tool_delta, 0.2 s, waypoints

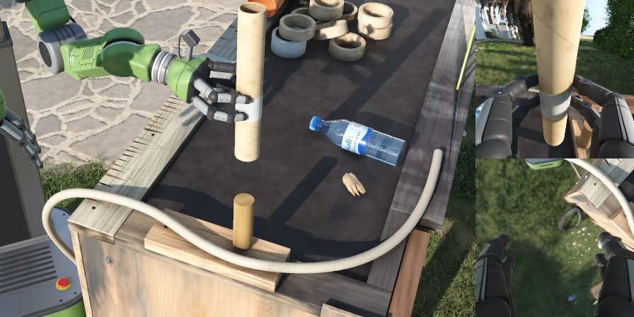R -368 701 776, 0 100 0, 95 0 30, 126, tips 18 -74 147, 18 74 147, -18 74 147, -18 -74 147. L 44 690 954, 92 11 -38, -37 -4 -93, 40, tips 18 29 146, 18 -27 146, -18 -27 146, -18 29 146. Camera 980, 3 66 75, 100 -4 0

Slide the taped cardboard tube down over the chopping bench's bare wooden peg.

R501500500500500500500 L500579526500497504485t500486496i500519494m500520494r500481495
